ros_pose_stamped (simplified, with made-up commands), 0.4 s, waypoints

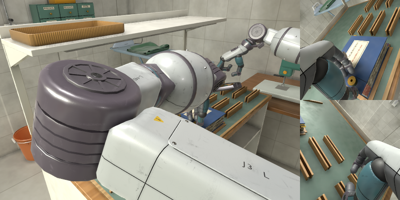R 928 -432 125, 0 0 -100, 75 66 0, 14, tips 24 34 133, 26 82 135, 9 54 93. L 736 -7 87, 1 0 -100, -89 45 -1, 37, tips 22 -30 153, 34 -86 154, 9 -88 154. Base. Camera 236 527 519, 76 -49 -43, -55 -83 -2
right_pose: {position: {x: 0.9283, y: -0.4320, z: 0.1254}, orientation: {x: 0.410, y: 0.912, z: 0.001, w: 0.002}}
right_gripper: {position: 0.0135}
right_thumb: {thumb_x: 0.0243, thumb_y: 0.0342, thumb_z: 0.1330}
right_index: {index_x: 0.0257, index_y: 0.0820, index_z: 0.1353}
right_middle: {middle_x: 0.0085, middle_y: 0.0543, middle_z: 0.0928}
left_pose: {position: {x: 0.7361, y: -0.0072, z: 0.0869}, orientation: {x: -0.524, y: 0.852, z: -0.002, w: 0.002}}
left_gripper: {position: 0.0369}
left_thumb: {thumb_x: 0.0220, thumb_y: -0.0297, thumb_z: 0.1527}
left_index: {index_x: 0.0336, index_y: -0.0862, index_z: 0.1542}
left_middle: {middle_x: 0.0088, middle_y: -0.0878, middle_z: 0.1539}
base: {forward: 0.0000, left: 0.0000, turn_left: 0.000}

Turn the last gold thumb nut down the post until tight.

right_pose: {position: {x: 0.9282, y: -0.4320, z: 0.1254}, orientation: {x: 0.410, y: 0.912, z: 0.001, w: 0.002}}
right_gripper: {position: 0.0137}
right_thumb: {thumb_x: 0.0246, thumb_y: 0.0344, thumb_z: 0.1333}
right_index: {index_x: 0.0256, index_y: 0.0819, index_z: 0.1353}
right_middle: {middle_x: 0.0085, middle_y: 0.0543, middle_z: 0.0929}
left_pose: {position: {x: 0.7361, y: -0.0061, z: 0.0964}, orientation: {x: -0.522, y: 0.853, z: -0.002, w: 0.002}}
left_gripper: {position: 0.0397}
left_thumb: {thumb_x: 0.0216, thumb_y: -0.0283, thumb_z: 0.1527}
left_index: {index_x: 0.0336, index_y: -0.0877, index_z: 0.1543}
left_middle: {middle_x: 0.0092, middle_y: -0.0874, middle_z: 0.1542}
base: {forward: 0.0000, left: 0.0001, turn_left: 0.000}
